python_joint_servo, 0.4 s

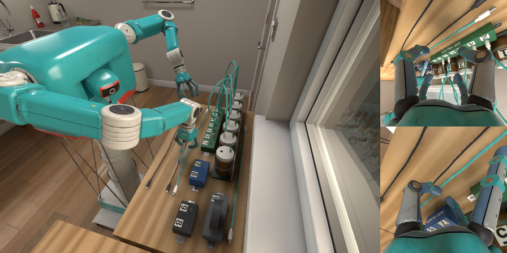R joints 83 15 -93 74 92 -69 75, 427 1 50, -9 1 -100, 100 -1 -9, 15, tips 0 -14 111, 96 0 109, 0 14 111, -92 0 112. L joints 43 89 -67 140 49 -39 -12, 364 266 142, 44 -39 -81, 11 92 -38, 72, tips 0 43 123, 43 0 123, 0 -43 123, -43 0 123. Torso joints 472. Base. Camera 628 -539 672, -24 72 -66, 96 29 -4
right.servo_j([1.445, 0.270, -1.626, 1.296, 1.612, -1.206, 1.301])
right.gripper.move(0.015)
right.move_thumb(0.000, -0.014, 0.111)
right.move_index(0.096, 0.000, 0.109)
right.move_middle(0.000, 0.014, 0.111)
right.move_ring(-0.092, 0.000, 0.112)
left.servo_j([0.754, 1.553, -1.166, 2.445, 0.849, -0.679, -0.215])
left.gripper.move(0.072)
left.move_thumb(0.000, 0.043, 0.123)
left.move_index(0.043, 0.000, 0.123)
left.move_middle(0.000, -0.043, 0.123)
left.move_ring(-0.043, 0.000, 0.123)
torso.move(0.472)
base.move(0.000, 0.000, 0.000)

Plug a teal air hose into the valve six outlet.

right.servo_j([1.434, 0.259, -1.631, 1.279, 1.605, -1.200, 1.317])
right.gripper.move(0.014)
right.move_thumb(0.000, -0.014, 0.112)
right.move_index(0.097, 0.000, 0.108)
right.move_ring(-0.096, 0.000, 0.108)
left.servo_j([0.755, 1.552, -1.166, 2.444, 0.850, -0.681, -0.214])
left.gripper.move(0.073)
left.move_index(0.044, 0.000, 0.123)
left.move_middle(0.000, -0.042, 0.124)
